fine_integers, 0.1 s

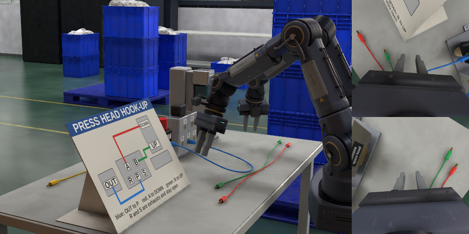R 462 -303 81, 16 -32 -93, -89 -46 0, 29. L 512 144 97, 21 30 -93, 81 -59 -1, 29. Camera -16 1720 569, 36 -91 -21, -93 -37 1
46183,-30291,8068,24923,-15075,4618,2858,51176,14375,9672,-26129,-13191,-4871,2858

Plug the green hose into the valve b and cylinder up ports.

43581,-33546,7906,23389,-16935,4390,2858,49020,15619,9155,-24951,-14918,-4634,2858
